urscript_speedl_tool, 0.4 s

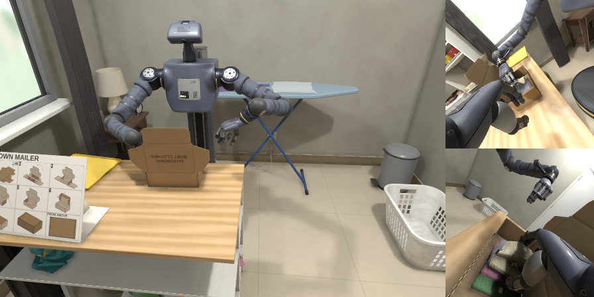R -248 672 1117, 34 94 -2, 94 -34 -7, 72, tips 15 1 124, 24 88 125, 6 88 126, -10 41 64, -22 40 58. L -1 572 1140, -17 98 1, 98 17 -7, 26, tips 15 -26 124, 23 -67 125, 6 -67 125, -10 -40 66, -21 -39 60. Base. Camera 745, -2 47 88, 100 3 0

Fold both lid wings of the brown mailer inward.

speedl(in_tool([-0.002, 0.020, -0.032, 0.32, 0.00, -0.01]), a=5) # right
rq_move(76) # right
set_thumb([0.000, 0.000, 0.000]) # right
set_index([0.000, 0.000, 0.000]) # right
set_middle([0.000, 0.000, 0.000]) # right
set_ring([0.000, 0.000, 0.002]) # right
set_little([0.002, 0.000, 0.003]) # right
speedl(in_tool([0.000, 0.000, 0.000, 0.00, 0.00, 0.00]), a=5) # left
rq_move(185) # left
set_thumb([0.000, 0.000, 0.000]) # left
set_index([0.000, 0.000, 0.000]) # left
set_middle([0.000, 0.000, 0.000]) # left
set_ring([0.000, 0.000, 0.000]) # left
set_little([0.000, 0.000, 0.000]) # left
set_base([0.000, 0.000, 0.000])
